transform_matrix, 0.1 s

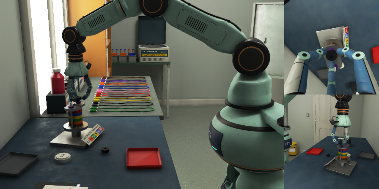R 618 -207 172, 0 0 -100, -56 83 0, 31, tips 0 -24 147, 21 12 146, -20 12 146. Base. Camera 416 1029 516, -5 -96 -26, -100 5 0
matrix: -0.830 -0.558 0.001 0.618 -0.558 0.830 -0.002 -0.207 0.001 -0.002 -1.000 0.172; gripper: 0.031; thumb: 0.000 -0.024 0.147; index: 0.021 0.012 0.146; middle: -0.020 0.012 0.146
base: 0.000 0.000 0.000

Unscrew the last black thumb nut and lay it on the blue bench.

matrix: -0.978 -0.209 0.000 0.618 -0.209 0.978 -0.002 -0.207 0.001 -0.002 -1.000 0.172; gripper: 0.034; thumb: 0.000 -0.025 0.147; middle: -0.021 0.012 0.146
